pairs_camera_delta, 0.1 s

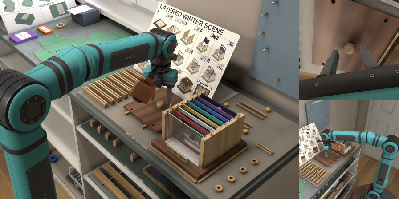R 38 -4 1385, 1 81 58, 94 19 -28, 50. Base. Camera 875, -1 -81 -58

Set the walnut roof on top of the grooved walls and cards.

position x=+0 y=+16 z=+12 | base forward=+0 left=+0 turn_left=+0.0
